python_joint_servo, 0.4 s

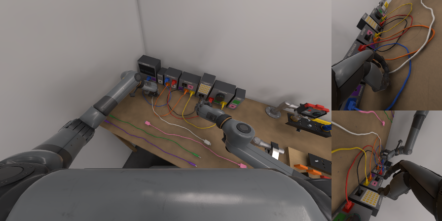R joints -28 63 -23 134 -45 -14 10, 447 -199 958, 90 -19 -38, 22 98 2, 13, tips 25 24 124, 26 72 125, 6 35 77, -12 33 68. L joints 34 29 -34 81 71 -63 -58, 618 83 824, 16 -6 -99, -12 99 -8, 0, tips 18 -39 108, 24 -50 109, 6 -45 63, -14 -42 57. Torso joints 687. Base. Head 0 58. Camera 119 0 1427, 53 0 -85, 0 -100 0
right.servo_j([-0.490, 1.098, -0.400, 2.336, -0.781, -0.248, 0.176])
right.gripper.move(0.013)
right.move_thumb(0.025, 0.024, 0.124)
right.move_index(0.026, 0.072, 0.125)
right.move_middle(0.006, 0.035, 0.077)
right.move_ring(-0.012, 0.033, 0.068)
left.servo_j([0.599, 0.507, -0.588, 1.409, 1.247, -1.092, -1.018])
left.gripper.move(0.000)
left.move_thumb(0.018, -0.039, 0.108)
left.move_index(0.024, -0.050, 0.109)
left.move_middle(0.006, -0.045, 0.063)
left.move_ring(-0.014, -0.042, 0.057)
torso.move(0.687)
base.move(0.000, 0.000, 0.000)
head.move(-0.001, 1.014)

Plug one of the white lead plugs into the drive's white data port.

right.servo_j([-0.489, 1.098, -0.400, 2.335, -0.780, -0.249, 0.176])
right.move_ring(-0.013, 0.033, 0.068)
left.servo_j([0.510, 0.563, -0.574, 1.546, 1.231, -1.098, -0.979])
left.move_thumb(0.019, -0.047, 0.104)
left.move_index(0.024, -0.043, 0.104)
left.move_ring(-0.013, -0.043, 0.056)
